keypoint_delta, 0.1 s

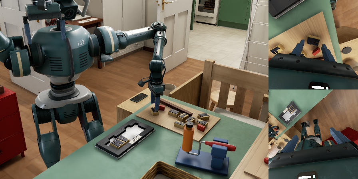R -316 299 1022, 0 100 0, -88 0 -47, 110. L 113 724 1298, 0 100 -2, -25 2 97, 60. Base. Camera 1627, 0 44 90, 100 -1 0

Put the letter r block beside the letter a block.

R500500500 L501518499500501501499501501 B500500500
